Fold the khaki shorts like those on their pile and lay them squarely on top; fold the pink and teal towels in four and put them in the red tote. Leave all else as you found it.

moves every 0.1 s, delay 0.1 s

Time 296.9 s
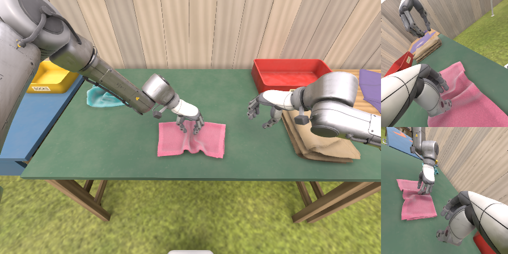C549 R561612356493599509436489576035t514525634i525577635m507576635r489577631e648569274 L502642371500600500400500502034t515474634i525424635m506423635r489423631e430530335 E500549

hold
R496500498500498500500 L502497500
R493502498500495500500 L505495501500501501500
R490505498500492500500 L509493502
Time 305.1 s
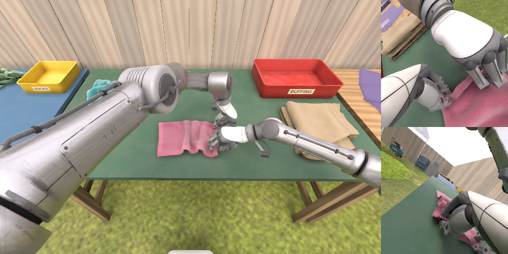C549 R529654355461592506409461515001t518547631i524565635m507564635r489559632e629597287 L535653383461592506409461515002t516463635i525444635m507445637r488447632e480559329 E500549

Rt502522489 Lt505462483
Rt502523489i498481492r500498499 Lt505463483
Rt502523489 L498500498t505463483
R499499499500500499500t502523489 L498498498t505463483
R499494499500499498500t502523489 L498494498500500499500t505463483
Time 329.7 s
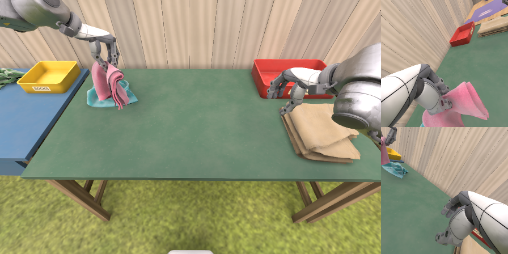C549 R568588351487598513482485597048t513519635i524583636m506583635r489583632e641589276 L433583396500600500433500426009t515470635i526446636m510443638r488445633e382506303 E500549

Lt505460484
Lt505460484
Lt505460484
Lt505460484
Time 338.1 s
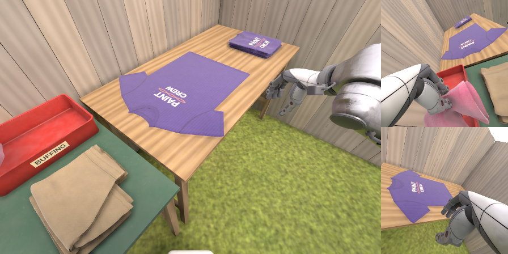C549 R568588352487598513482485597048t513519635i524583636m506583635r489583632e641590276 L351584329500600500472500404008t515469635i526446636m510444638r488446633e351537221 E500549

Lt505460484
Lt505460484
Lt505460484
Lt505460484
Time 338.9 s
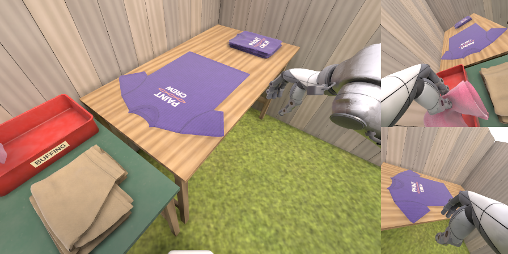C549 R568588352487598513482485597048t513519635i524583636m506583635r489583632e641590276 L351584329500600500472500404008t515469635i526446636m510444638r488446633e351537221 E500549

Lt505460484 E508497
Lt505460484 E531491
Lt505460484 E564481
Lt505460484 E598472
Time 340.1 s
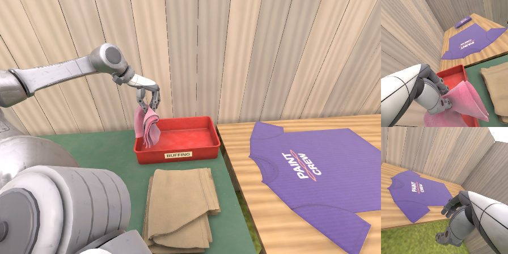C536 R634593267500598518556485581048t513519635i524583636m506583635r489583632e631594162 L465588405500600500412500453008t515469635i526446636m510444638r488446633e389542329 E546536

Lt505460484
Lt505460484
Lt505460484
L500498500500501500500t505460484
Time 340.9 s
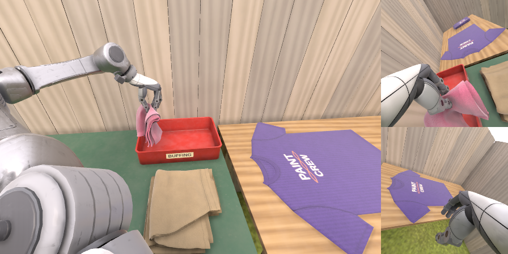C535 R634593266500598518557485581048t513519635i524583636m506583635r489583632e631594162 L464589411500600499409500459008t515469635i526446636m510444638r488446633e392538333 E546536

L495503525501510500500t505460484e519476519
L494504526500511500500t505460484e524476523
L495505525500511501500t505460484e526479524
L495508522501511501500t505460484
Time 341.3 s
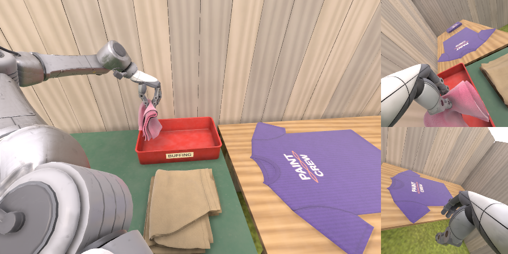C535 R634593266500598518557485581048t513519635i524583636m506583635r489583632e631594161 L462591421500600499404500471008t515469635i526446636m510444638r488446633e401529341 E546536

L496509518502510500500t505460484
L497514516501508500500t505460484e523494519
L497520514501507500500t505460484
L497527512501507500500t505460484
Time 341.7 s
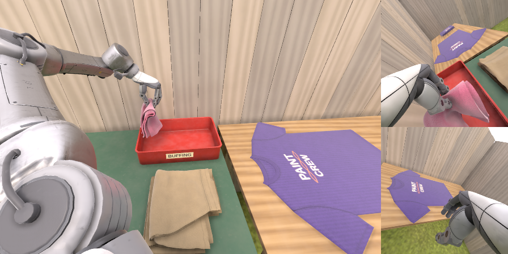C535 R634593266500598518557485581048t513519635i524583636m506583635r489583632e631594161 L460597429500600500401500483008t515469635i526446636m510444638r488446633e410525349 E546536

L499529510501507500500t505460484e519510518
L500528505501505501500t505460484e514513515
L500529501500503501500t505460484e510513510
L500527499500501502500t505460484e507512507
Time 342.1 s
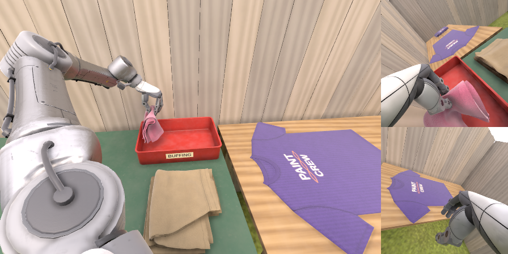C536 R634593266500598518557485581048t513519635i524583636m506583635r489583632e631594161 L460612432499600500400499490008t515469635i526446636m510444638r488446633e416530355 E546536

L502527498t505460484e506513507
L504527498500501502500t505460484
L507526499500501504500t505460484
L511524500501500505500t505460484
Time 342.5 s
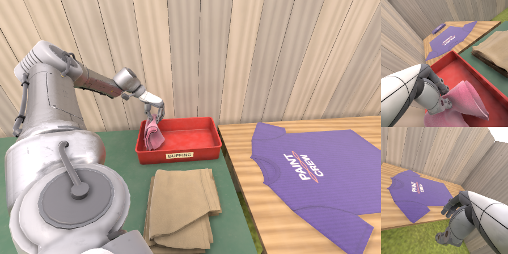C536 R634593266500598518557485581048t513519635i524583636m506583635r489583632e631594161 L462622432496600499401496491008t515469635i525447635m510444637r488446633e420535358 E546536

L517522500500500505500t505460484
L520520500500501506500t505460484
L522519500500501507500t505460484
L522519501500500508500t505460484e520512511
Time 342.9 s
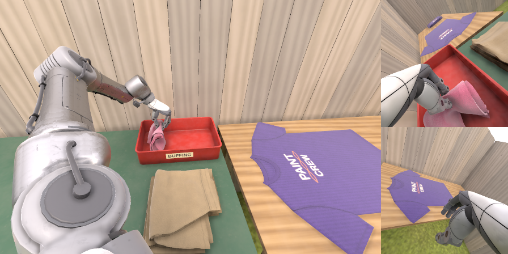C536 R634593266500598518557485581048t513519635i524583636m506583635r489583632e631594161 L470633433486599498401486491008t515470635i525447635m510445637r488447633e426538363 E546536

L522518501500500508500t505460484
L522518501500500508500t505460484
L524517501500500508500t505460484
L524517501500500508500t505460484
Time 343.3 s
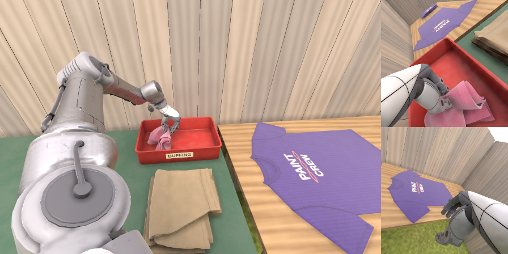C536 R634593266500598518557485581048t513519635i524583636m506583635r489583632e631594161 L480641434475597498404475491008t515470635i525447635m509445637r488447632e436543367 E546536

L523518500499501508500t505459484e529516510
L522518501499500508500t505459484e530517509
L521519501500500509500t505459484i494519491e533517509
L521519501500500508500t505459484e532519508
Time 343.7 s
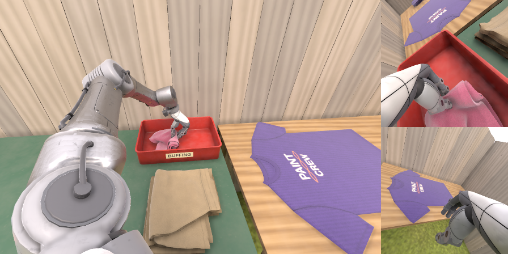C536 R634593266500598518557485581048t513519635i524583636m506583635r489583632e631594161 L487649435465593496407464491008t515470636i525448635m509445637r488447632e448549371 E546536

L518518500500500507500t505459484e528522506
L515514500500500506500t506458483
L511510499500501504500t506457483
L507507499500501503500t506457483
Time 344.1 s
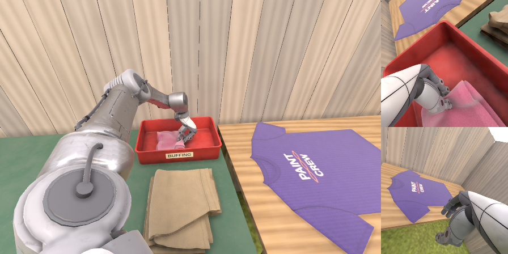C536 R634593266500598518557485581048t513519635i524583636m506583635r489583632e631594161 L493655435457590496410457491007t515471636i525449635m509446637r488447632e457556373 E546536

L502503499t506458483
Lt506457483
Lt506457483
Lt506457483
L499499499t505460485i495516492m496512493r500500499
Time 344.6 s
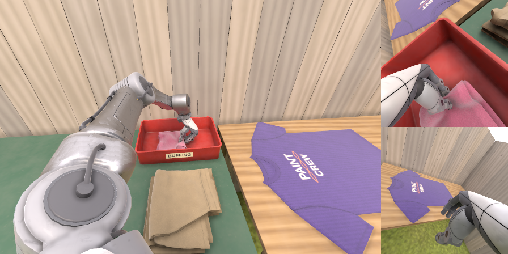C536 R634593266500598518557485581048t513519635i524583636m506583635r489583632e631594161 L494656435456590496411456492007t515471636i525449635m509446637r488448632e459557373 E546536

L494498498t503472491i498504497m498502496r500492500
L491497498500499500500t500494497i501483502m499488499r500483501
L494497498500499499500t499507499i500478501m500478499r500473501
L498498498500500498500t498510499i499478499m498482499r500480500
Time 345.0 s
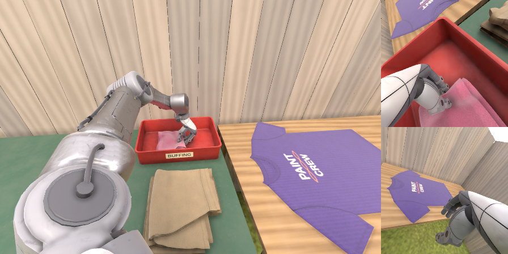C536 R634593266500598518557485581048t513519635i524583636m506583635r489583632e631594161 L492656435456590495411456491019t515469634i526434637m507433636r488431633e457556373 E546536

L500499499501500497500t498511500i498483498m498484499r500489498
L501499499501500495500t499505500i500493499m500494500
L502498499501500494500t500501500m501499500
L502499499501500494500t500498500
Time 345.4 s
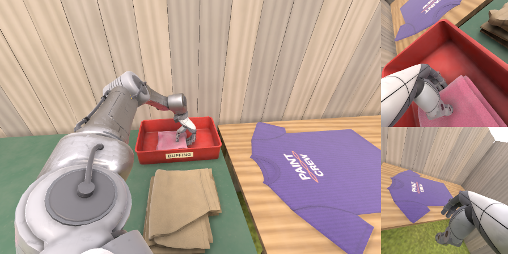C536 R634593266500598518557485581048t513519635i524583636m506583635r489583632e631594161 L493656435462592496408462491043t514479634i525420635m506420635r488420631e454556372 E546536

L502499499501500494500i500501500
L502498499501500494500i500501500
L502498499500500495500
L502498498500500496500
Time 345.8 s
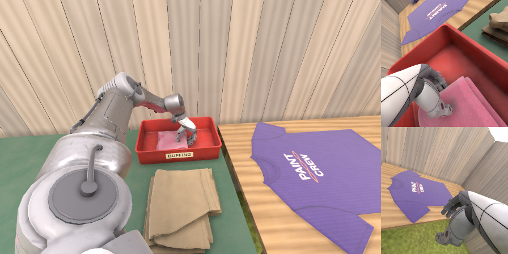C536 R634593266500598518557485581048t513519635i524583636m506583635r489583632e631594161 L494656435470595497405470491040t514477634i525421635m507421635r488420631e451557372 E546536

L503497499500500496500
L502497499501500497500
L503497499
L504496499500500498500
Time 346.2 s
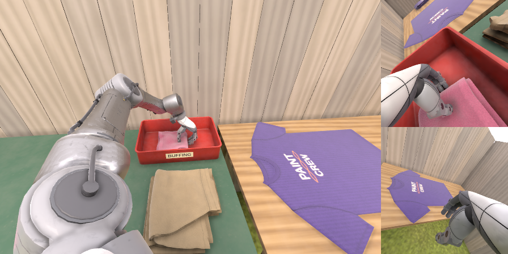C536 R634593266500598518557485581048t513519635i524583636m506583635r489583632e631594161 L496655436474596498404474491040t514477634i525421635m507421635r488420631e449557371 E546536

L506493499
L506488499500500498500
L505480499501500497500
L503471499501500496500
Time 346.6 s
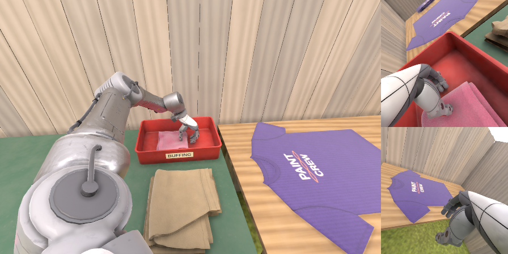C536 R634593266500598518557485581048t513519635i524583636m506583635r489583632e631594161 L498649436477597498403477491040t514477634i525421635m507421635r488420631e448555371 E546536

L501462498501500494500
L497456498500500493500
L494452498500500492500
L492452498500500492500
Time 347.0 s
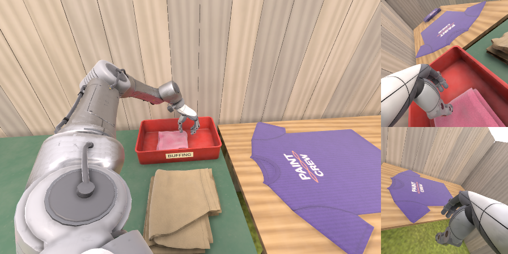C536 R634593266500598518557485581048t513519635i524583636m506583635r489583632e631594161 L497634436486599499401486490040t514477634i525421635m507421635r488420631e440546369 E546536

L491453498501500492500
L492457498501500493500
L494464498500500495500
L496475498500500496500
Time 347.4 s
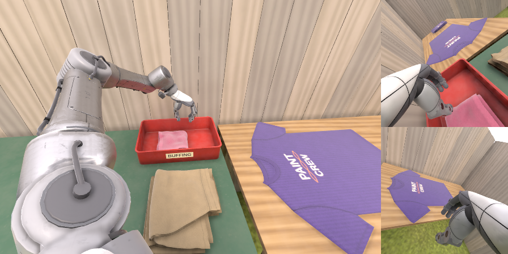C535 R634593266500598518557485581048t513519635i524583636m506583635r489583632e631594161 L495615435497600500401497490040t514477634i525421635m507421635r488420631e431538365 E546536

L498487498
hold
hold
L500499499
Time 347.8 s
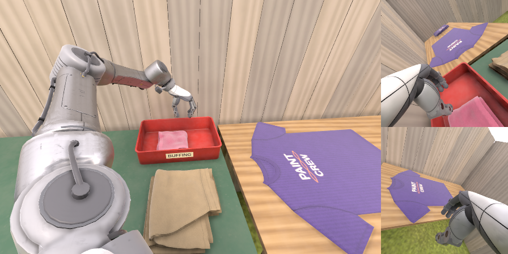C536 R634593266500598518557485581048t513519635i524583636m506583635r489583632e631594161 L494613435498600500400498490040t514477634i525421635m507421635r488420631e430537364 E546536

L502498499500500499500
L512498498501500497500
L527497498503500494500
L543495498505500490500
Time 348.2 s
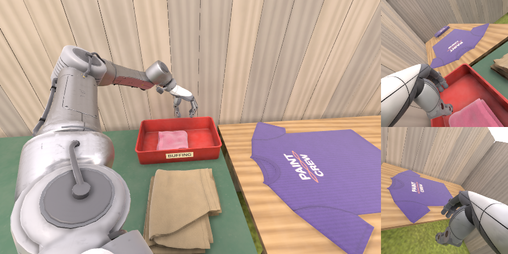C536 R634592266500598518557485581048t513519635i524583636m506583635r489583632e631594161 L502612435504600503401504490040t514477634i525421635m507421635r488420631e431538365 E546536

L557492497507500486500
L568488494508499483500
L576483490508497480500
L579479487507494479500
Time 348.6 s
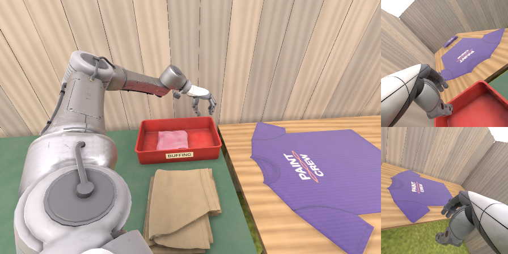C536 R634593266500598518557485581048t513519635i524583636m506583635r489583632e631594161 L528608434525596512404526490040t514477634i525421635m507421635r488420631e435543367 E546536

L578476483505491479500
L572474479502488479500
L562475475499486482500
L550477472496485485500e511531502
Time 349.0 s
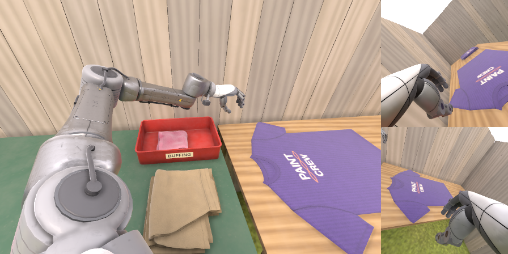C536 R634593266500598518557485581048t513519635i524583636m506583635r489583632e631594161 L562597425549585521419553474040t514477634i525421635m507421635r488420631e440552369 E546536

L539481468493484489500e508533501
L526487465489485494500e506537499
L513493461487487499500e506538498
L502497459487490504500e504536496
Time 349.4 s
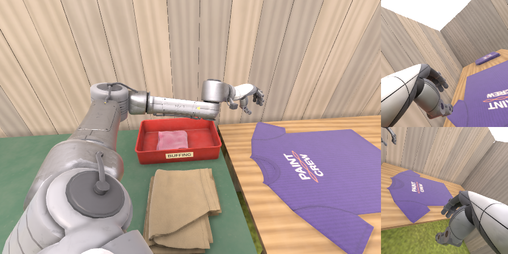C535 R634593266500598518557485581048t513519635i524583636m506583635r489583632e631594161 L571592413551584518430553452040t514477634i525421635m507421635r488420631e442566369 E546536

L493500457487493507500e503534495
L487501456488496508500e501530494
L482503457490499510500e500528493
L478503461491501510500e500524493
